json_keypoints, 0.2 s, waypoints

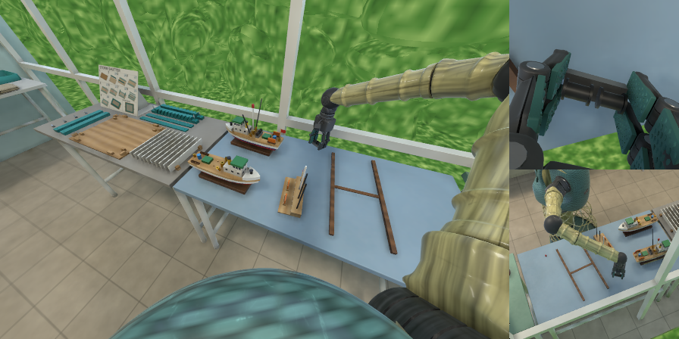R 795 -459 880, 1 0 -100, 93 36 1, 53. Base. Camera 130 -14 1407, 70 -12 -71, -16 -99 0
{"arm": {"points": [793.6, -458.5, 1000.1, 760.5, -472.0, 879.8, 829.0, -445.8, 880.4]}, "base": [0.0, 0.0, 0.000]}

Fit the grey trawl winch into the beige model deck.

{"arm": {"points": [781.6, -453.8, 1010.6, 751.8, -465.1, 890.7, 811.5, -443.3, 890.6]}}
